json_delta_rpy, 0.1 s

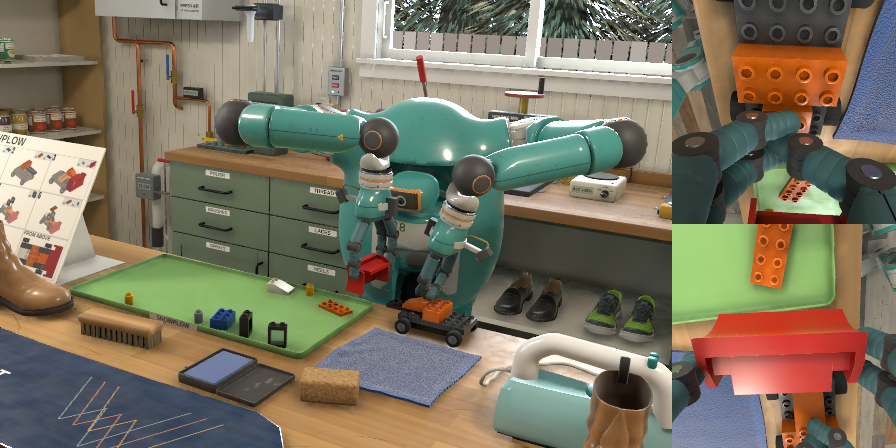R 423 -68 110, -1 -2 -100, -91 40 0, 89, tips 0 -55 145, 12 51 147, -12 51 147. L 444 37 73, -11 -29 -95, 93 -36 1, 0, tips 0 -2 142, 12 2 142, -12 -1 145. Base. Camera 1728 71 541, -95 -15 -26, -17 99 4

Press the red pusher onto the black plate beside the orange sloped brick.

{"right": {"position": {"x": -1.9, "y": 11.0, "z": -12.0}, "rotation": {"roll": -0.1, "pitch": 0.1, "yaw": 0.4}, "grip": 0.59}}
